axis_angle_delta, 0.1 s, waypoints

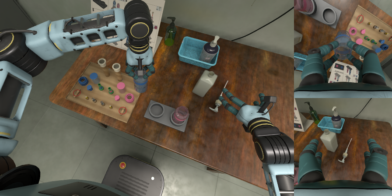R 548 -291 221, 86 19 -47, 21 -98 0, 112, tips 19 -66 131, 19 66 131, -19 66 131, -19 -66 131. L 501 94 246, 0 1 -100, -40 92 1, 19, tips 19 17 130, 19 -18 130, -19 -17 131, -19 17 130. Base. Camera 211 -41 711, 39 14 -91, 36 -93 1

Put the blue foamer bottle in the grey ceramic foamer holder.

right position: 0.0 0.1 0.0; rotation: 0.81 -0.10 0.57 0.1; thumb: 0.0 0.0 0.0; index: 0.0 0.0 0.0; middle: 0.0 0.0 0.0; ring: 0.0 0.0 0.0
left position: -1.2 -6.2 -1.6; rotation: -0.91 -0.16 -0.38 0.5; gripper: 0.4; thumb: 0.0 -1.2 -0.5; index: 0.0 2.0 -0.8; middle: 0.0 2.1 -0.9; ring: 0.0 -2.0 -0.8
base: 0.0 0.0 0.0
